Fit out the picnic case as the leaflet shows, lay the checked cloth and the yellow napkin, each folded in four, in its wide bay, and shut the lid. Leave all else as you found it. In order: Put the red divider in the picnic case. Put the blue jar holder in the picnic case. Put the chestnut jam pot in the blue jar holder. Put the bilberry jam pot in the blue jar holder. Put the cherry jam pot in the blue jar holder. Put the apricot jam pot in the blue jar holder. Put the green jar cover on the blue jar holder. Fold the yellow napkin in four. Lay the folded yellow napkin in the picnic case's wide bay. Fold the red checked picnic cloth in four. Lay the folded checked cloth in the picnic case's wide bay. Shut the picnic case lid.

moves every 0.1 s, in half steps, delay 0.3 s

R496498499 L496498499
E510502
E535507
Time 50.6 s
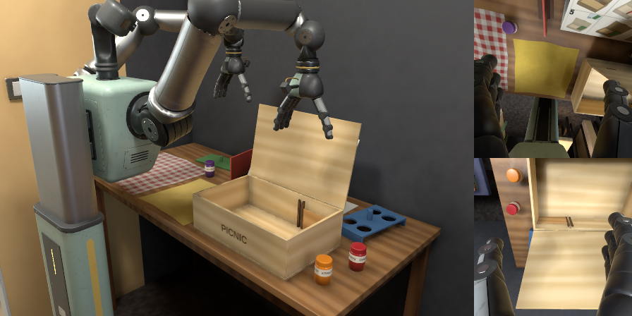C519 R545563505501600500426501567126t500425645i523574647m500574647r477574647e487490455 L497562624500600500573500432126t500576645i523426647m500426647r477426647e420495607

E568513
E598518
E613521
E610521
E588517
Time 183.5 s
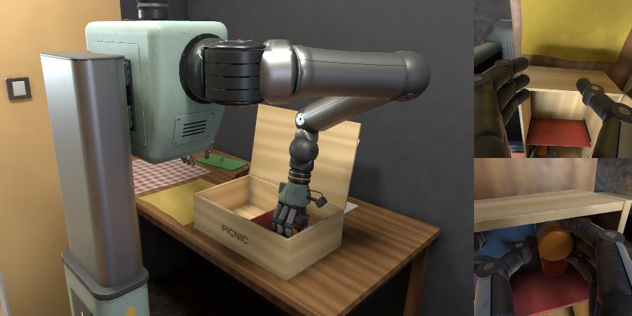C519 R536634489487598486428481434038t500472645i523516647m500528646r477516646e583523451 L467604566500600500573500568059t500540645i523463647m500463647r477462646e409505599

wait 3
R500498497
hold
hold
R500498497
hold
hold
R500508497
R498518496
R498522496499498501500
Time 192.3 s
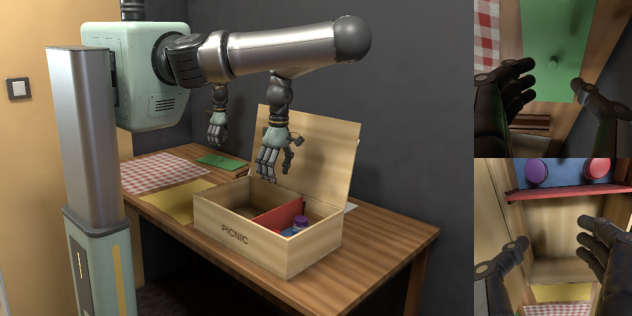C519 R530603530500600500427500432059t500461645i523538647m500538647r477538646e558505468 L481629701500600500563500578044t500532645i523470647m500470647r477471646e431526653

L507514493t500497500i500503500m500503500r500503500
L515532487503498500500i500502500m500502500r500502500
L512544487t500499500i500501500r500501500
L503544494t500499500i500501500m500501500r500501500
L499546499t500493499i500504499m500504499r500504499
L496544499t500499500i500501500m500501500r500501500
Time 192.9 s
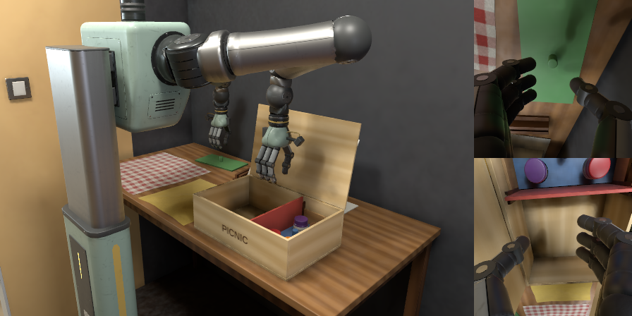C519 R530603530500600500427500432059t500461645i523538647m500538647r477538646e558505468 L484634699500600501562500578040t500530645i523471647m500472647r477472646e435530650

L497544497t500496500i500502500m500503500r500502500e535562459
L497538497t500502501i500500501m500499501r500499501
L498522496m500499500
Lm500499500r500499500
hold
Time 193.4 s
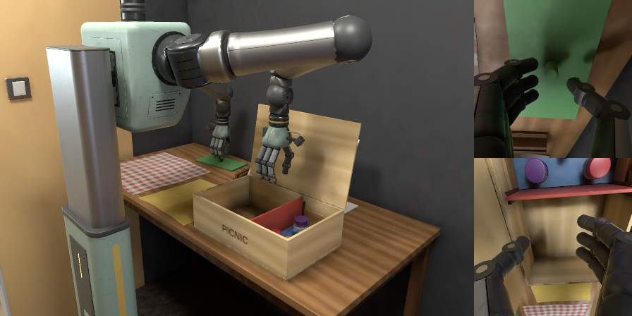C519 R530603530500600500427500432059t500461645i523538647m500538647r477538646e558505468 L484647699500600500562500578035t500527644i523473646m500474647r477474646e442544642

Lt500498500i500503500m500502500r500502500
Lt500495500i500506500m500505500r500505500
hold
Lt500495500i500506500m500505500r500505500
Lt500495500i500506500m500505500r500505500
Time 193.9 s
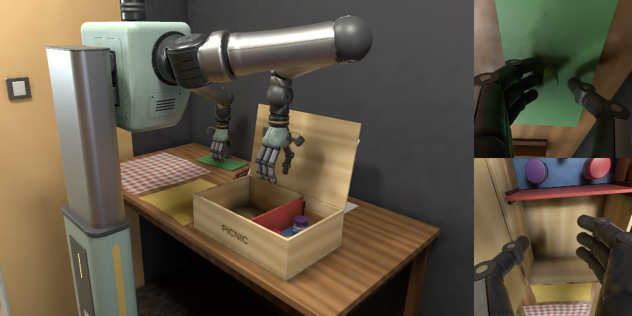C519 R530603530500600500427500432059t500461645i523538647m500538647r477538646e558505468 L484649700500600501562500578036t500528645i523474647m500474647r477474647e443545641

Lt500495500i500506500m500505500r500505500
Lt500495500i500506500m500505500r500505500
Lt500495500i500506500m500505500r500505500
Lt500495500i500506500m500505500r500505500
Lt500495500i500506500m500500499r500505500
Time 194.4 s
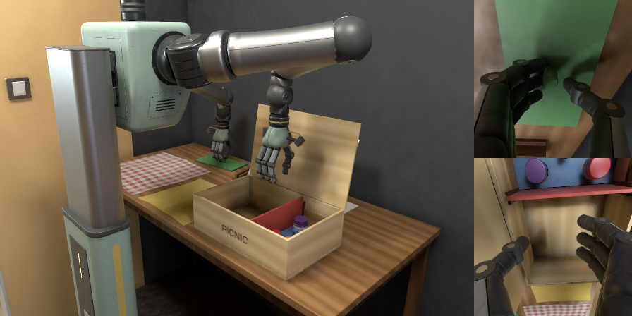C519 R530603530500600500427500432059t500461645i523538647m500538647r477538646e558505468 L484649700500600501562500578020t500520645i523484647m500482647r477482647e443545641

Lt500495500i500506500m500499500r500505500
Lt500495500i500507500r500505500
Lt500497500i500505499r500505500
Lt500500499r500505500
Lt500501500i500502499r500505500
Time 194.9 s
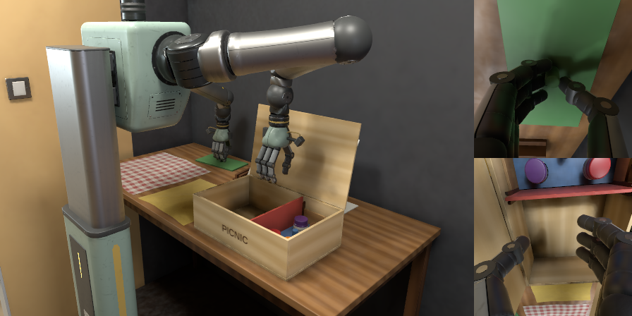C519 R530603530500600500427500432059t500461645i523538647m500538647r477538646e558505468 L484649700500600501562500578013t500514645i523491647m500483647r477488647e443545641

Lt500495498i500503499m500503499r500501499
Lt500490496i500505498m500505498r500503498
hold
Lt500490496i500505498m500506498
Lm500508498
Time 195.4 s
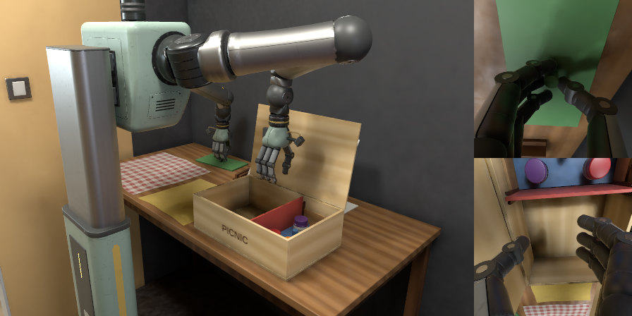C519 R530603530500600500427500432059t500461645i523538647m500538647r477538646e558505468 L484649700500600501562500578012t500513645i523496647m500483647r477494646e443545641

Li500502499
Lm500509497r500501499
L496494496
L496482496i500501500
L496470496
L493462496500500500500
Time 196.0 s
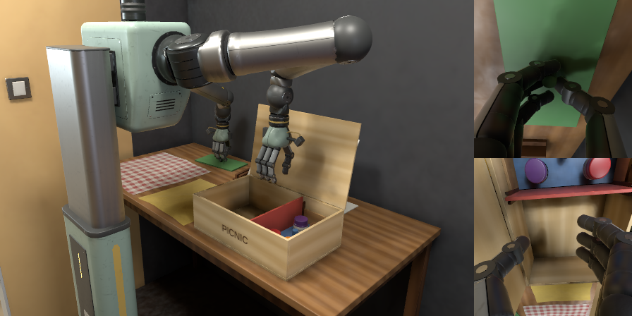C519 R530603530500600500427500432059t500461645i523538647m500538647r477538646e558505468 L484649699500600501562500578009t500510644i523499645m500483647r477496644e443545641

L494462495
L494474495t500491496i500502499m500510496r500501500
Lt500490496i500503499m500511496
Lt500489495i500503498m500512496r500502499
hold
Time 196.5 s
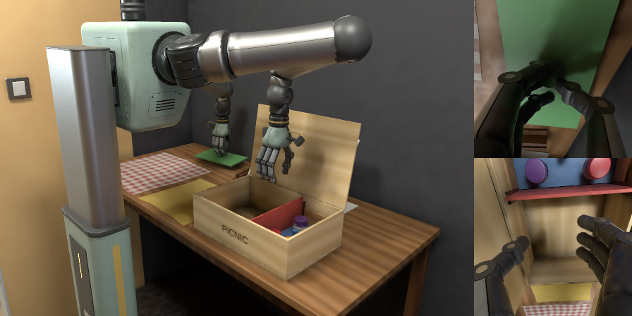C519 R530603530500600500427500432059t500461645i523538647m500538647r477538646e558505468 L484641699500600501562499578009t500509644i523499646m500483647r477497644e438537647

Lm500513495
Li500502500m500514495r500501500
Li500501500
L494496495
hold
